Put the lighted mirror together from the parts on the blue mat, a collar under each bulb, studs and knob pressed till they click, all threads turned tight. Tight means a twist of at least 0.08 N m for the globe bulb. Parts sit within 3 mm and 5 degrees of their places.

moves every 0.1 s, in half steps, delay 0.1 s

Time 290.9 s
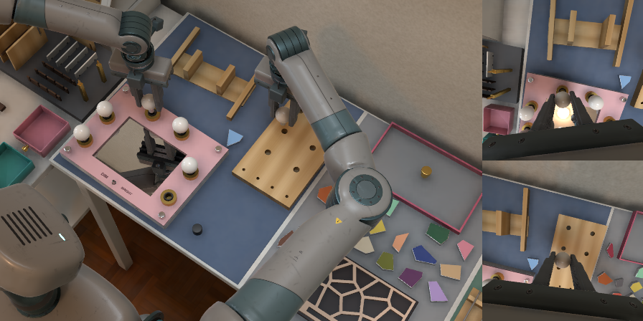C562 R516842452501600501587500450037e550782372 L442845468499600500596501473036e363745462

R425500398499490501500
R423502397499490501500
R422496398497490503500
R418498403496488502500
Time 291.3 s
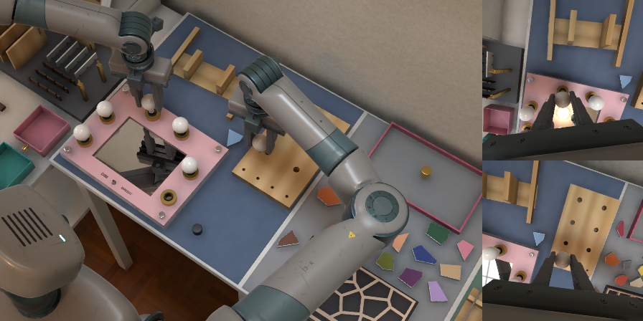C562 R505842436501600502589500455037e555783367 L442845468499600500596501473036e363746462

R414498407497488500500
R406500416499488501500
R398500425499488501500
R389500444499488501500
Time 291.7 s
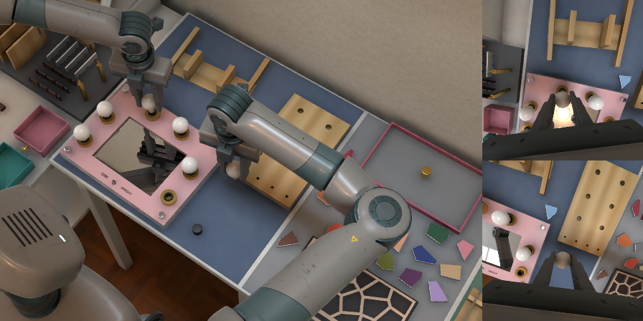C562 R490842420501600501592500462037e555784367 L442845468499600500596501473036e363746462

R380500463499490501500
R379502483499490501500
R382504494499488501500
R404510500
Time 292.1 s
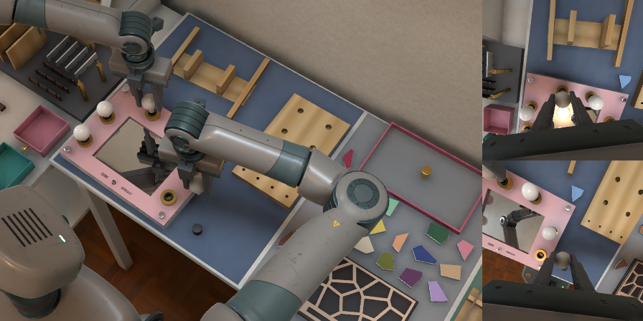C562 R469842412500600501595500468037e545786377 L442845468499600500596501473036e363746462

R431516500
R462514498501498501500
hold
hold
